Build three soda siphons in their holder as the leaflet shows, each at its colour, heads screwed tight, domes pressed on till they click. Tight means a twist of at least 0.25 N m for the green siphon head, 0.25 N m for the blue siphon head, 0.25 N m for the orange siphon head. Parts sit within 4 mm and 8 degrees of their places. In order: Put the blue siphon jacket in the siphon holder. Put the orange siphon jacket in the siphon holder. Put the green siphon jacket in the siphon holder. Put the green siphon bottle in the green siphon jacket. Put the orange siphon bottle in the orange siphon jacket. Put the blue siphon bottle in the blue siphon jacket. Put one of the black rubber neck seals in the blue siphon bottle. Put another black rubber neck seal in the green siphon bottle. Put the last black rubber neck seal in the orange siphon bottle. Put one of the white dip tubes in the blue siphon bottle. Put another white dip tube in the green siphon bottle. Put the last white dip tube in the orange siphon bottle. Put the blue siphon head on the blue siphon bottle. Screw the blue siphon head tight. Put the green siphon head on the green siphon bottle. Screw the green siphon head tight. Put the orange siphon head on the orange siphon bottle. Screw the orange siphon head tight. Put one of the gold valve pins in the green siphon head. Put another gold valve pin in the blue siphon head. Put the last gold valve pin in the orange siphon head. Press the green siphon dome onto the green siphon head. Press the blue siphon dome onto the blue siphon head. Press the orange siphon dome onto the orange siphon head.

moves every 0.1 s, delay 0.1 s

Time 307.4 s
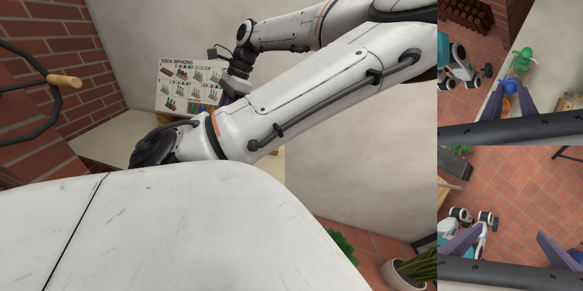C537 R564560152500600500519500402128e516512097 L498566360467594491474500597029e549498296 E579538

L500514500
L500512500
L499510500
L500510500
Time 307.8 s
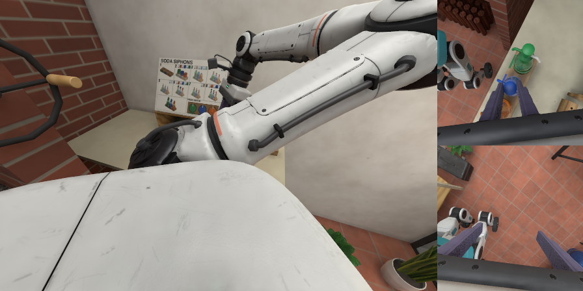C537 R564560152500600500519500402128e516511097 L498572359467594491474500597029e550500297 E579538

L500510500
L500509500
L500506500
hold
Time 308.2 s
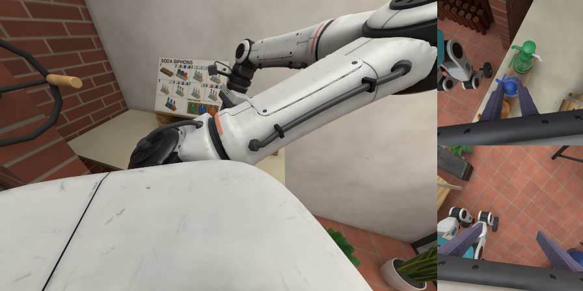C537 R564560152500600500519500402128e516512097 L498576360466594491474500597029e551501298 E579538

hold
L500501501500500500500
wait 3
L500500500
hold
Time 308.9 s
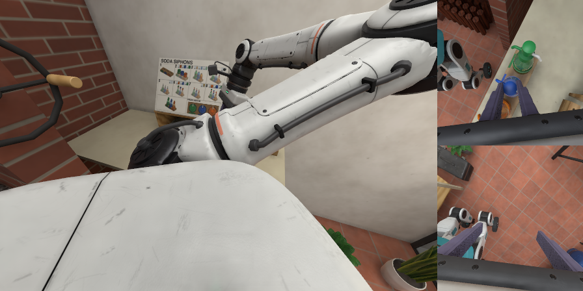C537 R564560152500600500519500402128e516511097 L498575360466594491474500597029e551501298 E579538

hold
hold
L500500500500500500514
hold
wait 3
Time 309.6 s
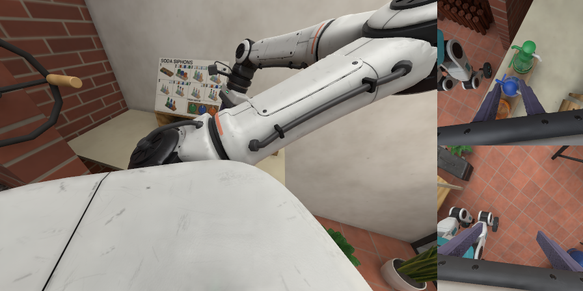C537 R564560152500600500519500402128e516511097 L498575360466594491474500597043e551501297 E579538

L500495500
L500487500
L503479498500499500500
L506472497500497501508
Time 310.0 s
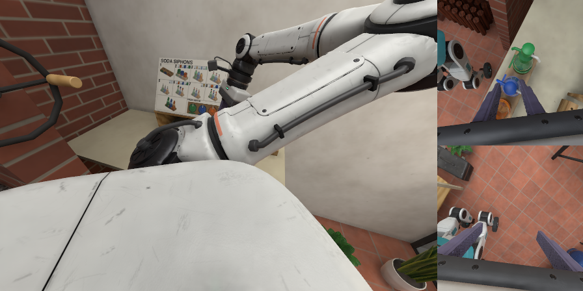C537 R564560152500600500519500402128e516511097 L498572359467594491474500597043e551500297 E579538

L516476492499495501500
L529488486499493501500
L540498481499491502500
L548503478499490502500
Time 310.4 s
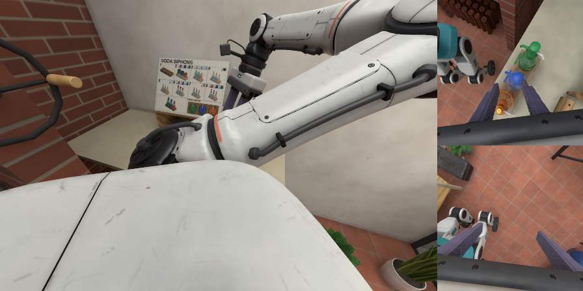C537 R564560152500600500519500402128e516511097 L508563355466593488466500594051e551500292 E579538

L552504476499489502500
L553504475498487502500
L552509475498486502500e503508490
L550516476497485502500e498497494
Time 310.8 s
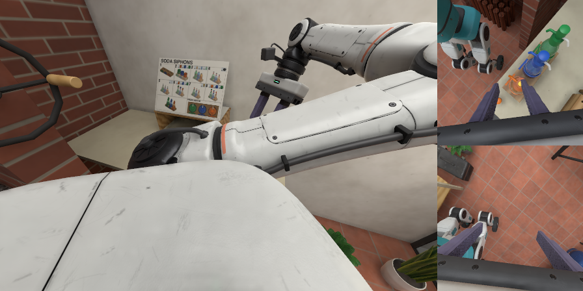C537 R564560152500600500519500402128e516511097 L533566343465591479447499585051e555509282 E579538

L543522479497484502500e496491501
L532530485498485501500e496490508
L521536490498487500500e497491513
L512540494498488500500e500499515
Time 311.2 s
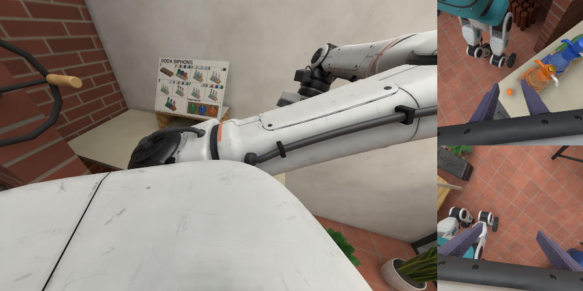C537 R564560152500600500519500402128e516511097 L548579335467589468430500571051e554506284 E579538

L506542497499489500500e505510514
L503543498499490501500
L501542499499491501500
L501542499499492500500
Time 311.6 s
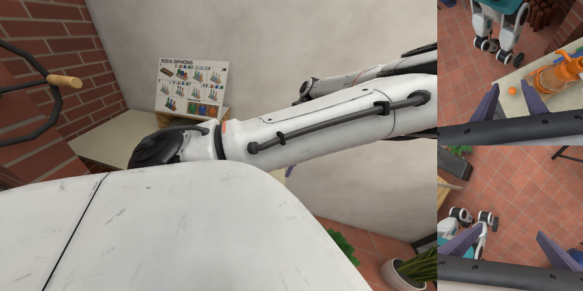C537 R564560152500600500519500402128e516512097 L550595334470588462421500561051e556510289 E579538

L501542500499493500500
L500541500499494500500
L500535499499495500500
L501525500500496500500e503518504
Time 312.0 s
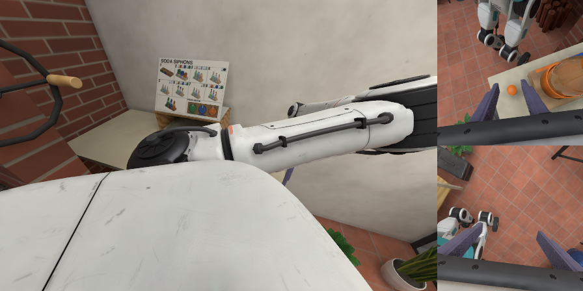C537 R564560152500600500519500402128e516512097 L550613334474586457415500552051e559521295 E579538

L500514500
L500505500
hold
hold
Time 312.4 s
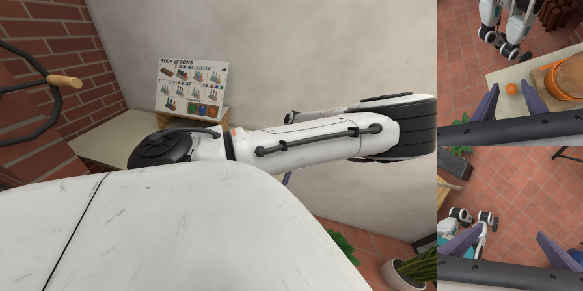C537 R564560152500600500519500402128e516512097 L550619334475586457413500550051e560526297 E579538

L499510499
L499521499
L499524499
L500520500
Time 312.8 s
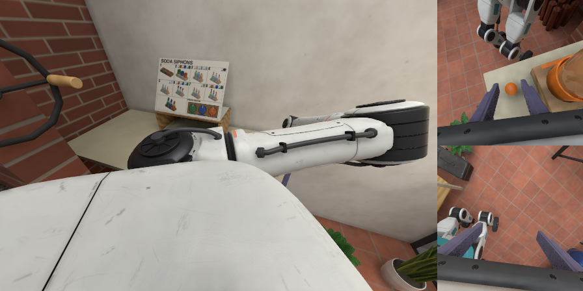C537 R564560152500600500519500402128e516512097 L549626334475586457414500550051e560531298 E579538

L500512500
hold
hold
L500500500500500500466
hold
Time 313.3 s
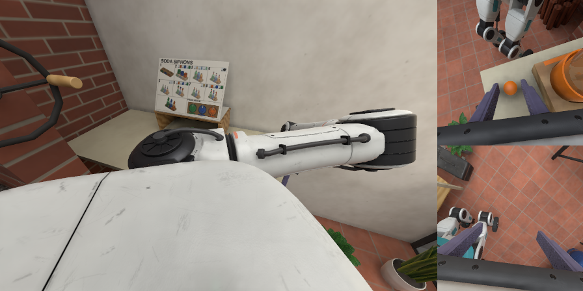C537 R564560152500600500519500402128e516512097 L550629334475587457413500550051e560533298 E579538

hold
hold
hold
hold
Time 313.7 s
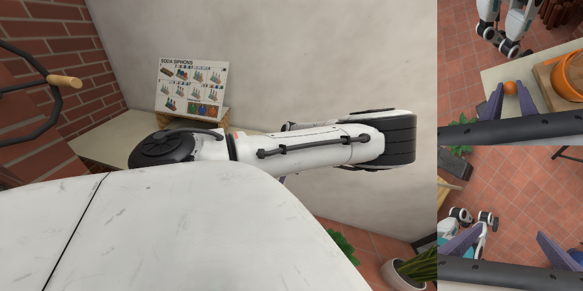C537 R564560152500600500519500402128e516512097 L550629334475587457413500550029e560533298 E579538

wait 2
L500489500
L499477501500502500500
L499462500500505500500
L500451500500507500500
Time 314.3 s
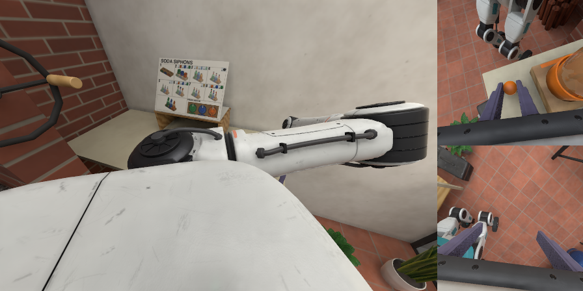C537 R564560152500600500519500402128e516512097 L549619334474587458415500553029e560527295 E579538

L499444500500509500500
L498441501499510501500
L497439502499512501500e491469489
L494440504499513501500e485460494
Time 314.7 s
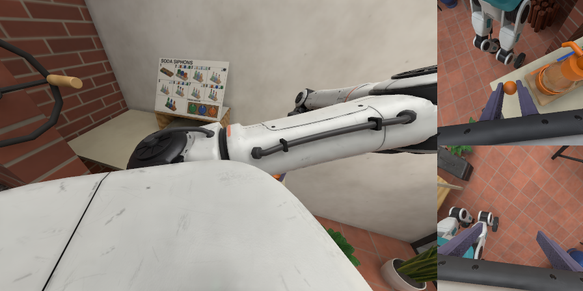C537 R564560152500600500519500402128e516512097 L549597334469587462423500564029e558517290 E579538

L484444510500514501500e483460498
L473450517500514501500
L464460523499513500500
L459469526499511500500
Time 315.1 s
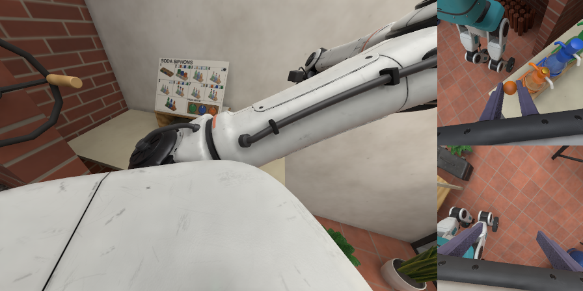C537 R564560152500600500519500402128e516511097 L538571341461587470440501580029e550498289 E579538

L461477524500509501500
L468484520501507501500
L480495513500505501500
L490504507500503501500
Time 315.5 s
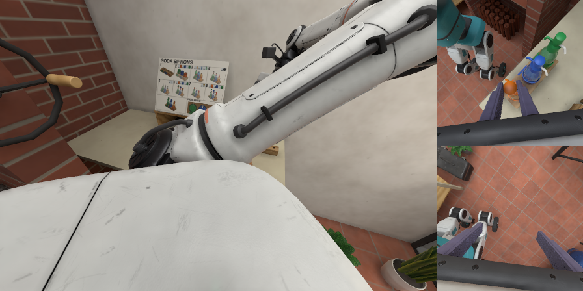C537 R564560152500600500519500402128e516512097 L524564350458587474449501586029e547493294 E579538

L496506503
hold
hold
hold
L500507499
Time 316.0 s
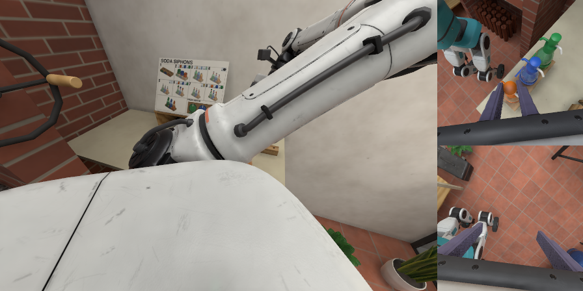C537 R564560152500600500519500402128e516511097 L523565351457587475450500586029e547493294 E579538

L499514499
L499514500501501501500
L500511501
L500510500500500500500
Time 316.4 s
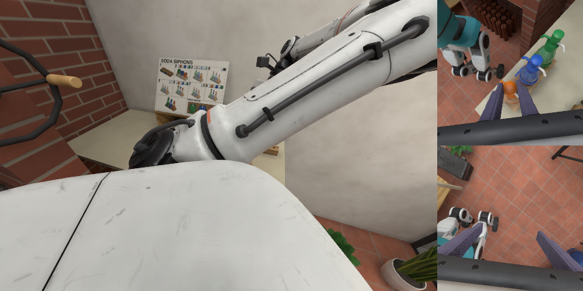C537 R564560152500600500519500402128e516511097 L522570350456586475450499587029e548495294 E579538

L500510500
L500510500
L500510500
hold
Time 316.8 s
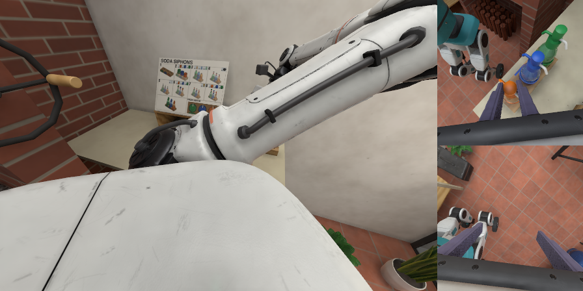C537 R564560152500600500519500402128e516511097 L522575350456586475450499587029e550497295 E579538

hold
hold
L500500501500500500500
hold
L500501500
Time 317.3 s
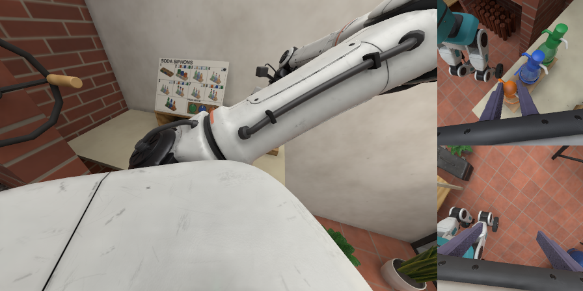C537 R564560152500600500519500402128e516512097 L523575351456586476450499587029e550498295 E579538

hold
L500501500500500500515
L500501500500500500513
hold
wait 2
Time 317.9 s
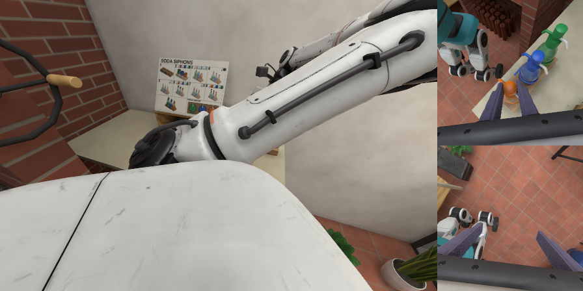C537 R564560152500600500519500402128e516511097 L523575351456586476450499587033e550498295 E579538

hold
L500496500
L500487500
L500483500e493489499
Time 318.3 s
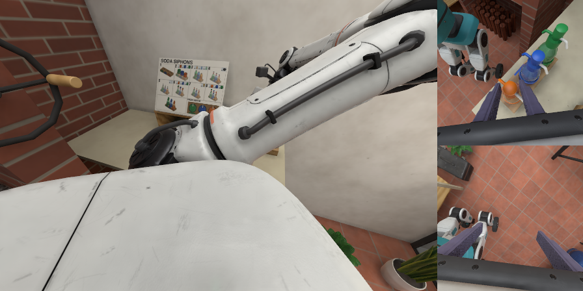C537 R564560152500600500519500402128e516511097 L522575351456586476450499587042e549497294 E579538

L500490499e488483503
L500497499e485480507
Le483479509
L500497500500500500540e482480508
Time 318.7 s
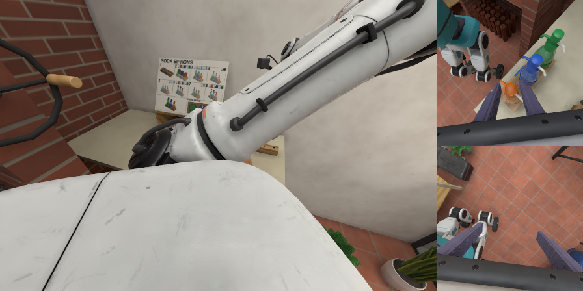C537 R564560152500600500519500402128e516511097 L522570350456586475450499587042e545491295 E579538

L497482496500500499540e484482498
L493467490500500499540e485483486
L485469477500500500540e482480475
L480480468500500500539e481482469
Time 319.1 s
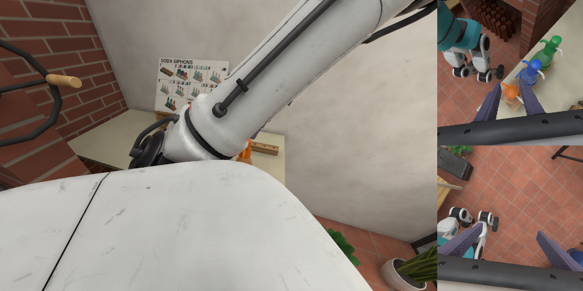C537 R564560152500600500519500402128e516511097 L520561347457587476450499587061e535480291 E579538

L482489471e486489472
L486494479e492495480
L493498490e497498491
L498500497e500500499
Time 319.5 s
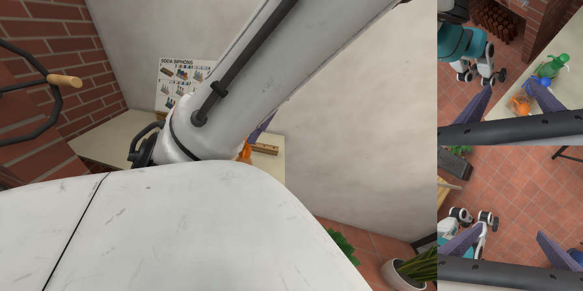C537 R564560152500600500519500402128e516511097 L513556336457587476450499587089e531476281 E579538

Le501500502
hold
hold
hold
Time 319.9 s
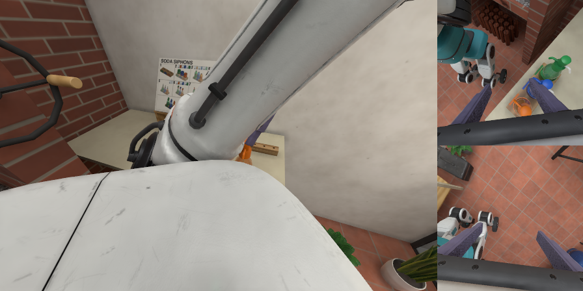C537 R564560152500600500519500402128e516512097 L513556336457587476450499587089e531477281 E579538

hold
hold
hold
hold
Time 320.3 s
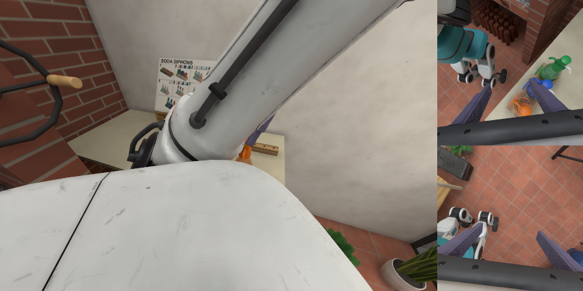C537 R564560152500600500519500402128e516512097 L513557336457587475450500587089e531477281 E579538

hold
hold
